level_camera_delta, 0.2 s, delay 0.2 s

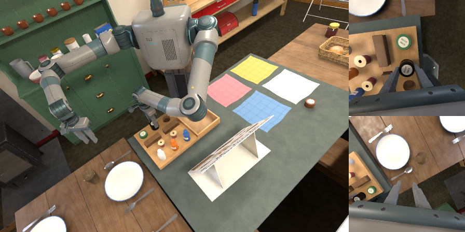R -608 767 564, 0 100 -1, -100 0 2, 41. L -314 916 753, 0 100 0, -63 0 78, 52. Base. Camera 985, -15 75 65, 98 19 0

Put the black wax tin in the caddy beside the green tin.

R500500500 L500516500500500500496
